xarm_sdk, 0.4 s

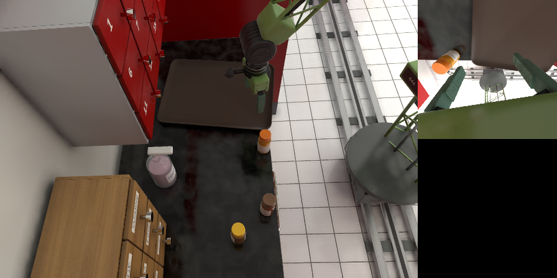R 804 -102 142, 0 0 -100, 0 -100 0, 104. Camera 1062 520 1030, -7 -50 -86, -96 27 -8
arm.set_servo_cartesian([804.2, -102.1, 142.1, 179.8, 0.1, 0.0])
arm.set_gripper_position(850)

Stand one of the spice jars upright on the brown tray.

arm.set_servo_cartesian([806.9, -77.5, 142.0, 180.0, 0.0, 1.8])
